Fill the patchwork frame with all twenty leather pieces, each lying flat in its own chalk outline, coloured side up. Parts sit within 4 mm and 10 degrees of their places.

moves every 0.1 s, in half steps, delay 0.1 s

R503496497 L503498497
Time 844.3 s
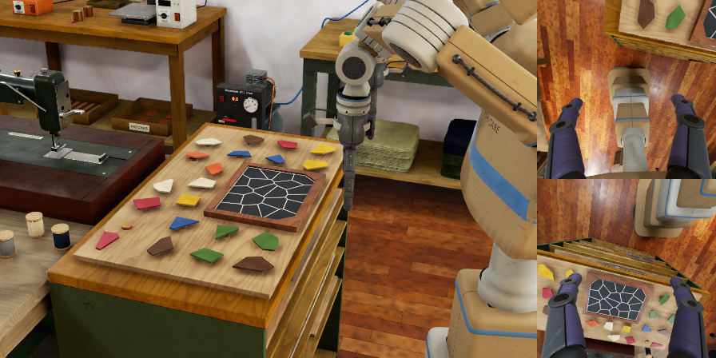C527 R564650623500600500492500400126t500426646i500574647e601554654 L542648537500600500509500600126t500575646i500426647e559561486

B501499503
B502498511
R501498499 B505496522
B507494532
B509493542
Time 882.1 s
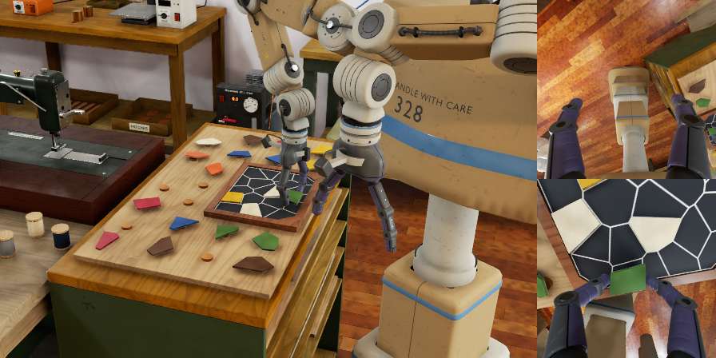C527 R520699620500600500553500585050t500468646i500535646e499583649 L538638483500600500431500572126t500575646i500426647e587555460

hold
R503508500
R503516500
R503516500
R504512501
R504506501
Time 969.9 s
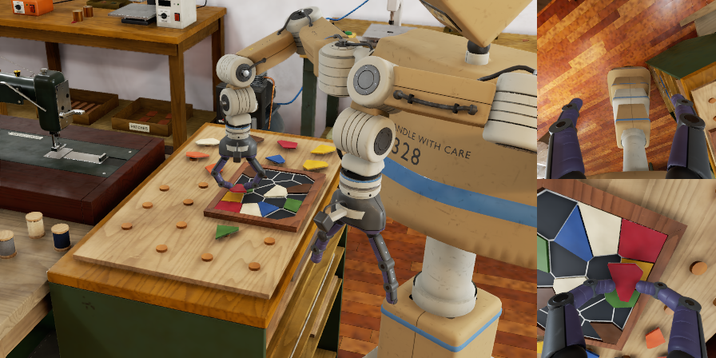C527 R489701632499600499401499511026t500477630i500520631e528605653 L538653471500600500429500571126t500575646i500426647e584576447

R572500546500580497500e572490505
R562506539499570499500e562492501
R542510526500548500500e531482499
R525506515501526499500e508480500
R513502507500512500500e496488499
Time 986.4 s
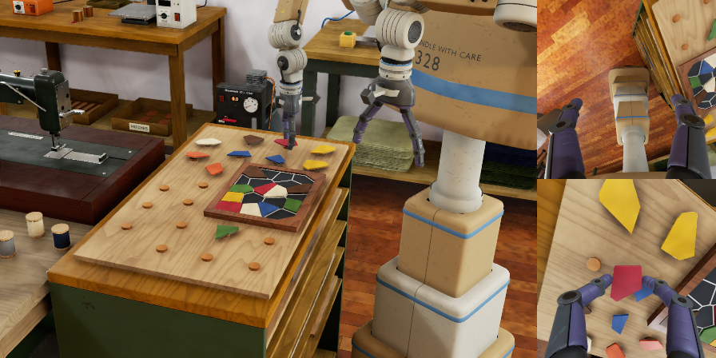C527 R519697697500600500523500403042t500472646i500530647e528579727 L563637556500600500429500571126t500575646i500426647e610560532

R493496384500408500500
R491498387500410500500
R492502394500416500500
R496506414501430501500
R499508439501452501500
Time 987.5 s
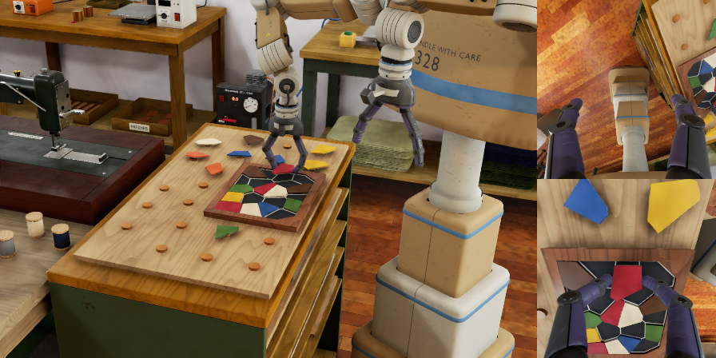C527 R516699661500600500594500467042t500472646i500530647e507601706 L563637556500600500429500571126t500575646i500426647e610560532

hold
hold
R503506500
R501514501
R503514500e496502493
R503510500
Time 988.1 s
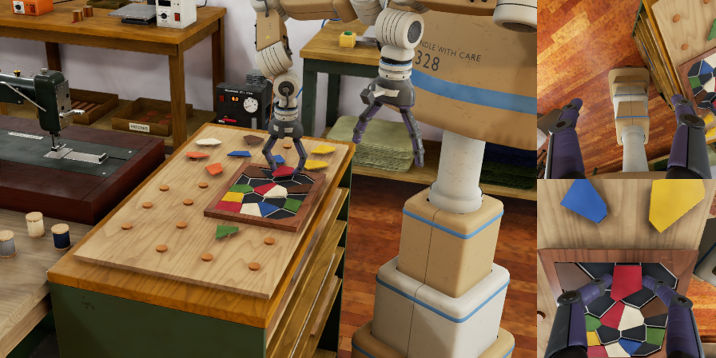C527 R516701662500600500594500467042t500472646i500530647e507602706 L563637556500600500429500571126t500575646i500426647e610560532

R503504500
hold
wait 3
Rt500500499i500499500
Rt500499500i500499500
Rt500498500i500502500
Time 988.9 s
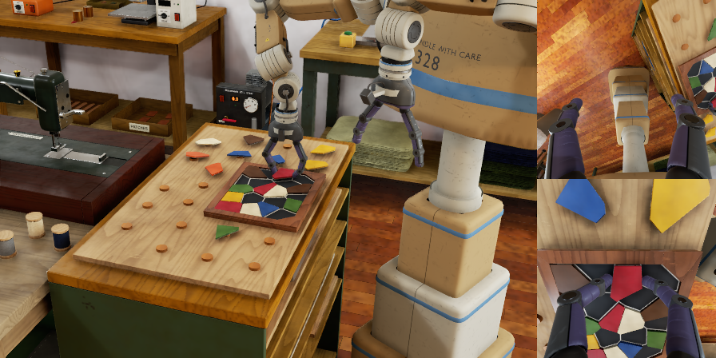C527 R516703661500600500594500467042t500471646i500530647e507602705 L563637556500600500429500571126t500575646i500426647e610560532

Rt500497500i500503500
hold
Rt500498500i500501500
R503494500
R503488500
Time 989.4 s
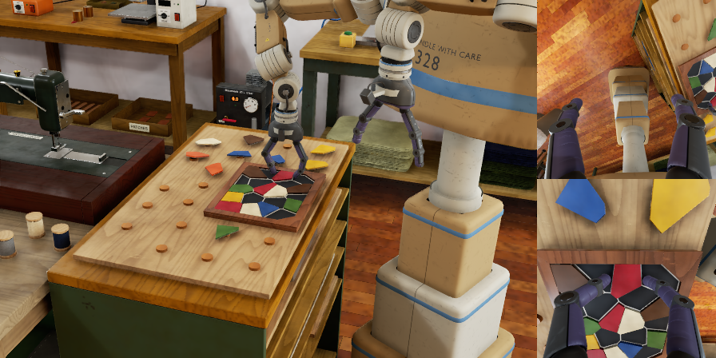C527 R516703661500600500594500467047t500468646i500532647e507602705 L563637556500600500429500571126t500575646i500426647e610560532

R509480508
R519472523500506500500
R531472546500512500500
R546478568500518500500
R559486586500522500500
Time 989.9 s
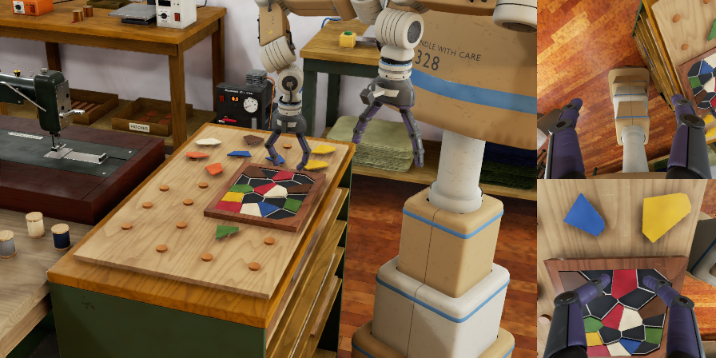C527 R521697668500600500592500461048t500468646i500532647e512595714 L563637556500600500429500571126t500575646i500426647e610560532

R564494593500524500500
R564500596500526500500e560436553
R564504596499526499500e561446543
R559506589499524501500
R552508579499520501500
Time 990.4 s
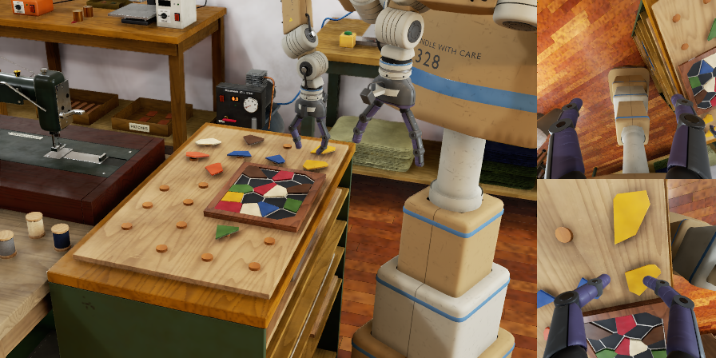C527 R535697691500600500582500443048t500468646i500532647e524582725 L563637556500600500429500571126t500575646i500426647e610560532

R539508561499516501500e509484505
R525510540499512501500e493502496
R515506519e493508496
Re493504496
R504498501
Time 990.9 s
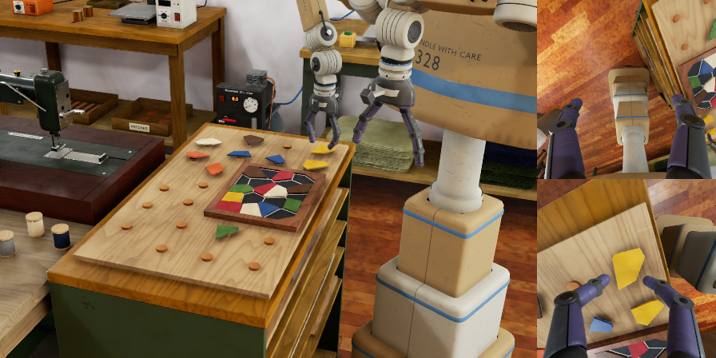C527 R544700705500600500574500433048t500468646i500532647e527579726 L563637556500600500429500571126t500575646i500426647e610560532

hold
hold
hold
R503512497
R504524498e473532485
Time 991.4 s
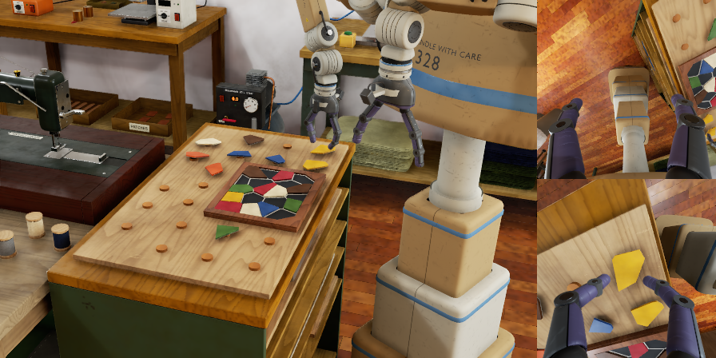C527 R544700706500600500574500433048t500468646i500532647e526579726 L563637556500600500429500571126t500575646i500426647e610560532

R503526500e470532483
R503520500
R504510498
hold
hold
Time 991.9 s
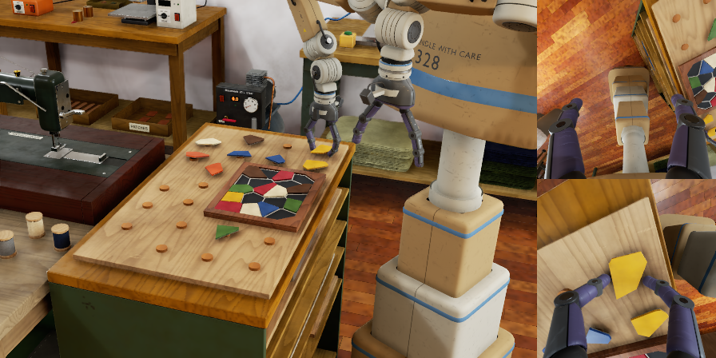C527 R544706705500600500574500433047t500468646i500531646e521586723 L563637556500600500429500571126t500575646i500426647e610560532

hold
Rt500505500i500495500
hold
Rt500505500
Rt500505500i500495500
Ri500495500
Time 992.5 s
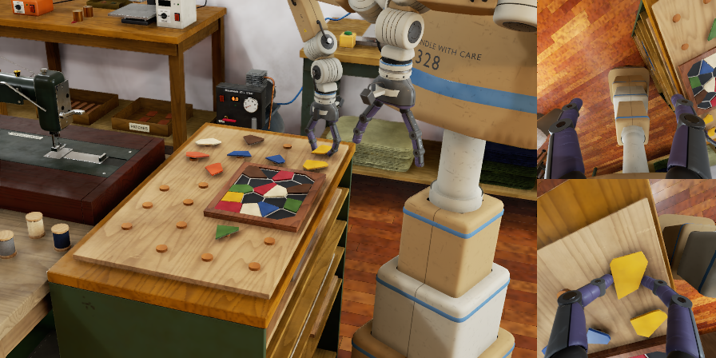C527 R544706705500600500574500433039t500473646i500529647e521586723 L563637556500600500429500571126t500575646i500426647e610560532

hold
Ri500498500
Rt500502500
Ri500498499
hold
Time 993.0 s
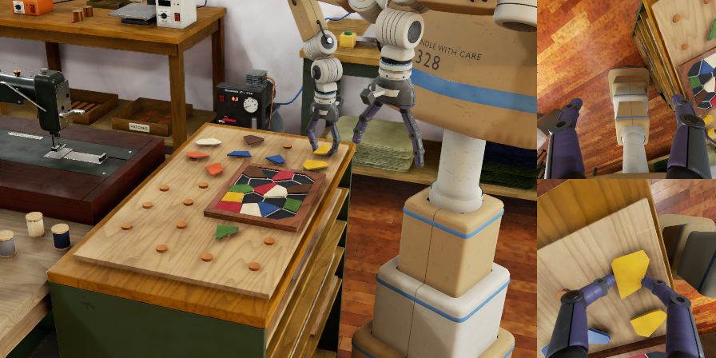C527 R544706705500600500574500433035t500477646i500528647e521586723 L563637556500600500429500571126t500575646i500426647e610560532

hold
R503496500
R503492500
R503488500e497488497
R503486500
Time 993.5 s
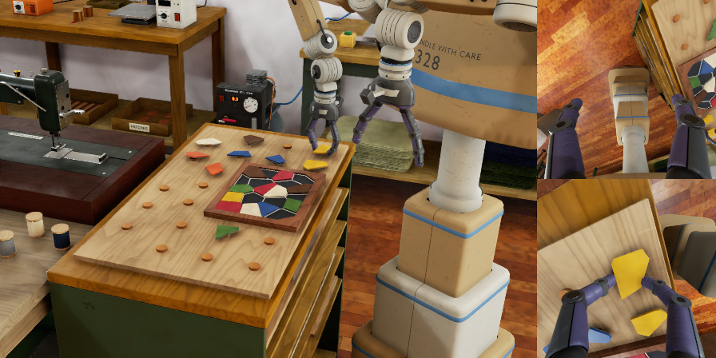C527 R544705705500600500574500433034t500477646i500527646e521585723 L563637556500600500429500571126t500575646i500426647e610560532

R503486500
R500484497500502500500t500501499
R492476485i500498500e501474499
R481472468500504500500
R463472446500506500500
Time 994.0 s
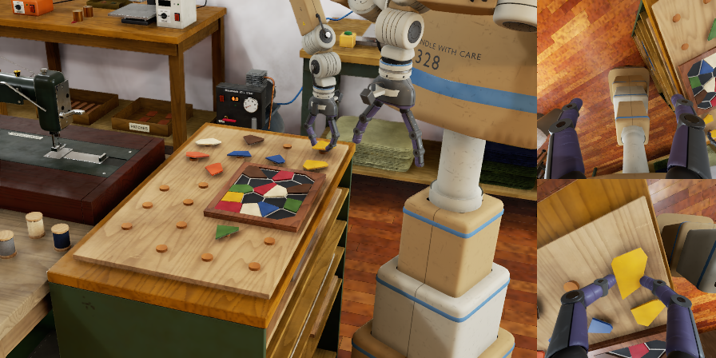C527 R542700702500600500573500432034t500477646i500527646e522580723 L563637556500600500429500571126t500575646i500426647e610560532

R445474424500506500500
R439482407500506500500
R434492397500508500500
R437498392500510500500t500501500 L504498501
R440498386501510501500
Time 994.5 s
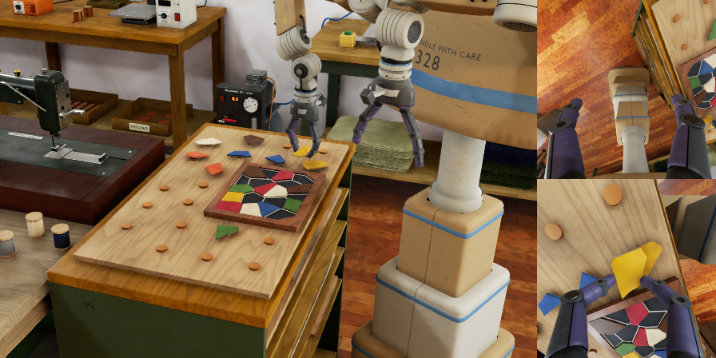C527 R527697680500600499569499427034t500477646i500528647e518584720 L563637556500600500429500571126t500575646i500426647e610560532

R447496379503508500500
R451496371503508500500e441592396
R459498368501510501500e444566379
R464498362501510501500e446538362
R474498358501508501500e454512350
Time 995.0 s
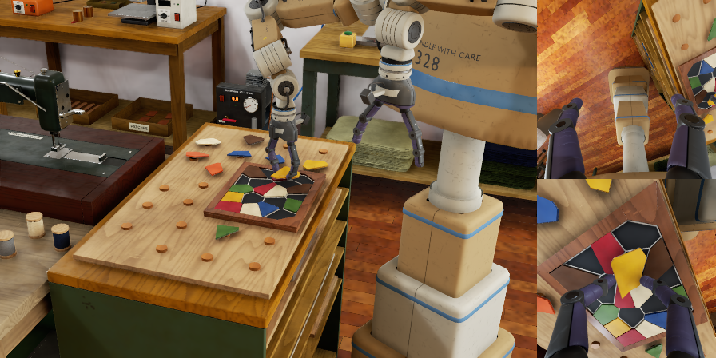C527 R514697646500600499562499422035t500476646i500528647e503607697 L563637556500600500429500571126t500575646i500426647e610560532

R481496356501508501500e464486346
R492500372501508501500e480472358
R498504394500506503500e495480386
R500506424499504501500e505498422
R504506457e507508457
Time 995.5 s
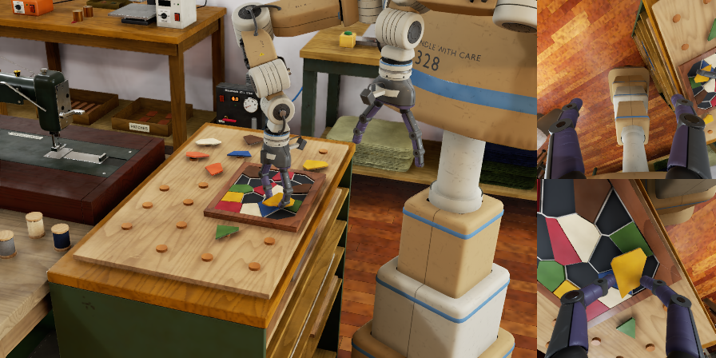C527 R509698612500600501557501418035t500476646i500528647e496605656 L563637556500600500429500571126t500575646i500426647e610560532

R505504480e504504481
hold
hold
hold
hold
hold
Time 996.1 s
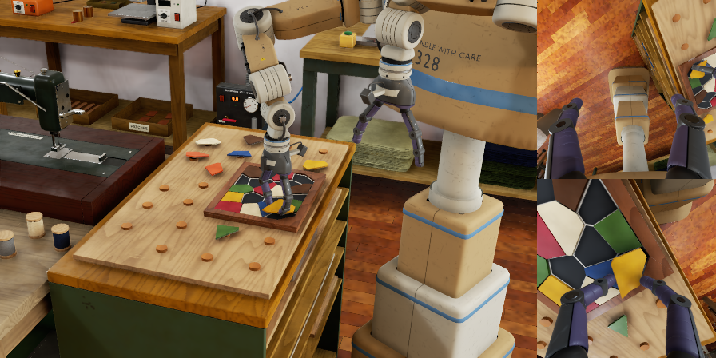C527 R510699609500600500556500417035t500476646i500528647e497606654 L563637556500600500429500571126t500575646i500426647e610560532

hold
hold
R504496501
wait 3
R504502498
R507508498500502500500
R507510498
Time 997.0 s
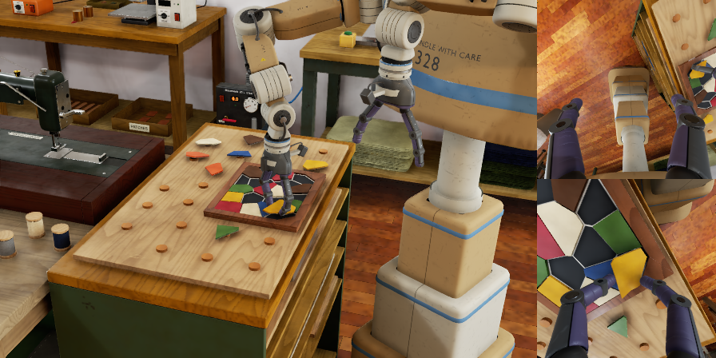C527 R510700609500600500556500417035t500476646i500528647e497606654 L563637556500600500429500571126t500575646i500426647e610560532

R504506498
hold
hold
hold
R503498500499502501500
R501498499
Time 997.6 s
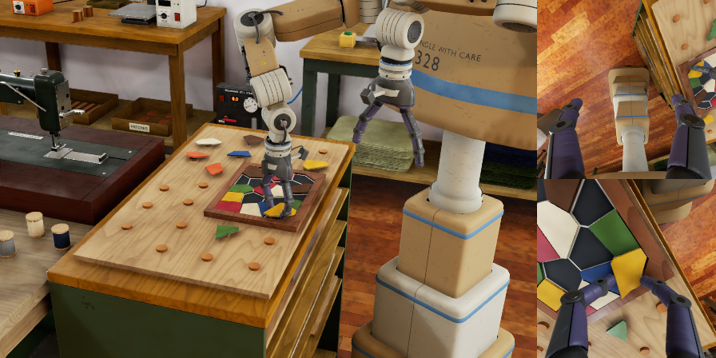C527 R510701609500600500556500417035t500476646i500528647e497607653 L563637556500600500429500571126t500575646i500426647e610560532

R501496499500502500500
hold
hold
hold
Rt500501500i500499500
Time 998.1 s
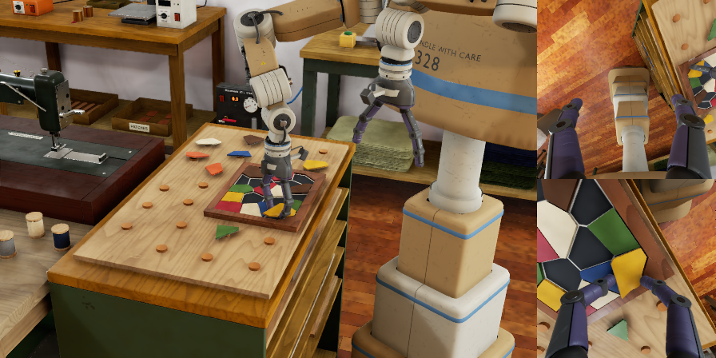C527 R510701608500600500555500416035t500476646i500528647e497607653 L563637556500600500429500571126t500575646i500426647e610560532

Rt500501500i500499500
Rt500498500i500502500
Rt500495500i500504500
Rt500486500i500511500
Ri500509500
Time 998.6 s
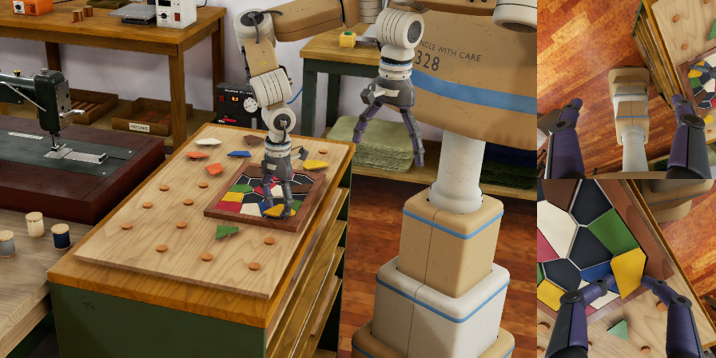C527 R510701608500600500555500416038t500474646i500529647e497607653 L563637556500600500429500571126t500575646i500426647e610560532

Ri500505500
hold
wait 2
R504494501
R504492501
R496486496500492500500
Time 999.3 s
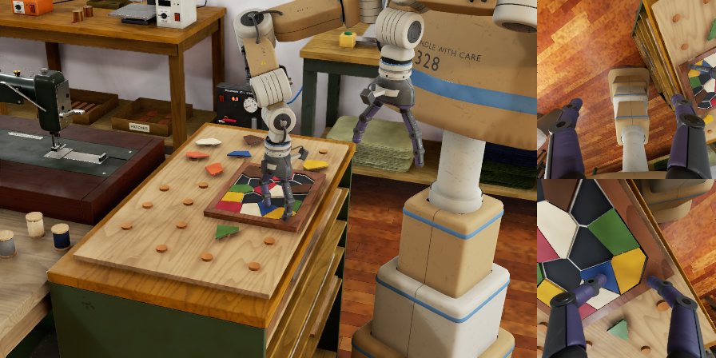C527 R510701608500600500555500416058t500462646i500537647e497607653 L563637556500600500429500571126t500575646i500426647e610560532

R483476489500478500500
R464472480501458501500
R445478471501438501500
R434490463500424500500
R424500456500414500500
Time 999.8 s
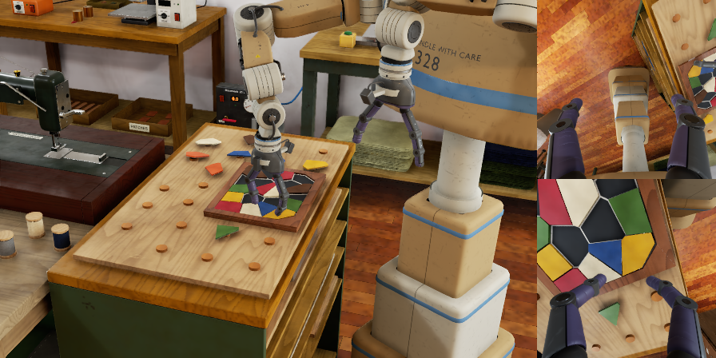C527 R503697605500600501576501435058t500462646i500537647e497603651 L563637556500600500429500571126t500575646i500426647e610560532

R425506460500418500500
R434508465499426501500
R451508473499442501500
R470506483500462503500
R487504491500480503500
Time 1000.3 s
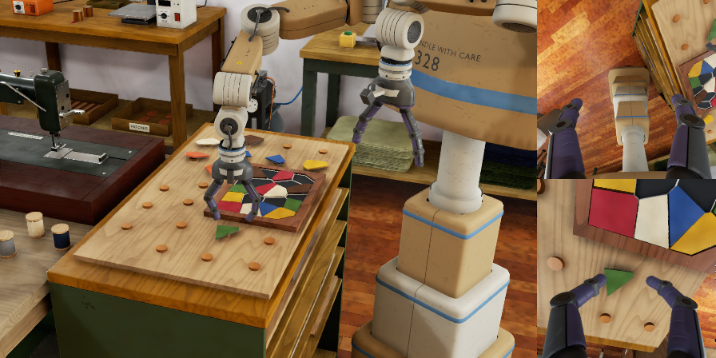C527 R483699594501600500600499501058t500462646i500537647e502601636 L563637556500600500429500571126t500575646i500426647e610560532

hold
hold
hold
hold
hold
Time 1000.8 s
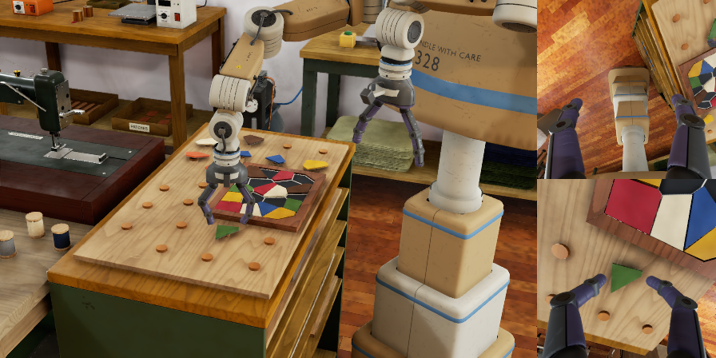C527 R482700593500600501600500507058t500462646i500537647e502602635 L563637556500600500429500571126t500575646i500426647e610560532

R504512501
R504524504
R504526504
R504518501
R504510501
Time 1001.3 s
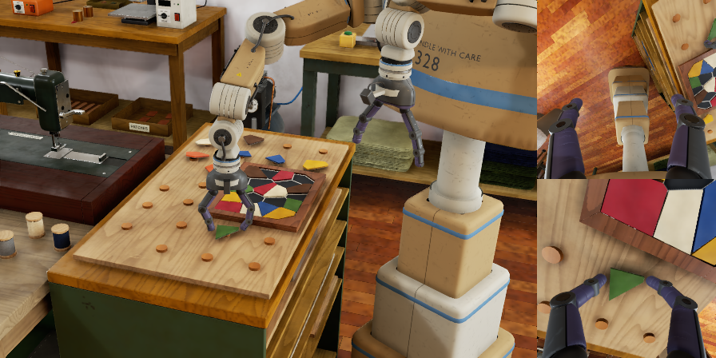C527 R482706593500600501600500506058t500462646i500537647e504606634 L563637556500600500429500571126t500575646i500426647e610560532

R504500501
hold
hold
Rt500505500i500495500
hold
Rt500505500
